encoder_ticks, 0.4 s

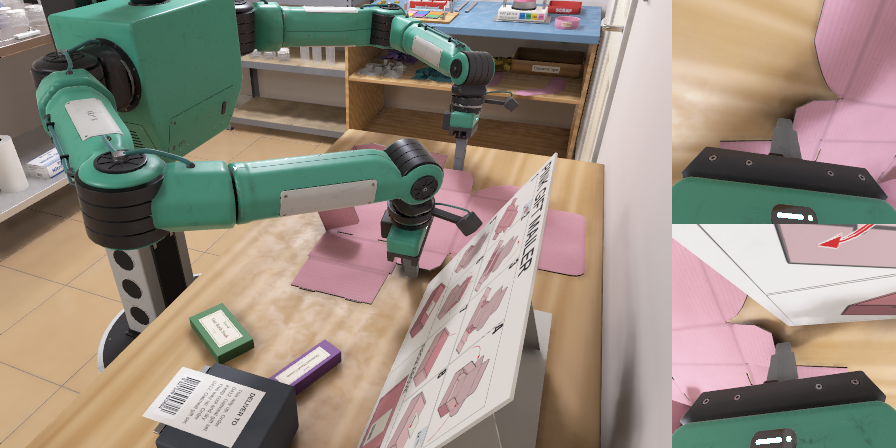R joints 87 38 -92 83 -82 77 -139, 671 -188 22, -1 22 -97, 4 -97 -23, 0. L joints 84 43 -87 88 94 -79 47, 655 216 23, 1 -21 -98, 5 -98 21, 0. Torso joints 516. Base. Camera 858 -883 567, -36 76 -54, 91 41 -3
3038,2485,997,2998,1114,2921,468,0,3000,2538,1054,3052,3114,1149,2581,0,516,0,0,2048

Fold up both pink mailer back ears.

3023,2492,1000,2996,1115,2905,457,0,2983,2544,1059,3048,3117,1167,2567,0,516,0,0,2048
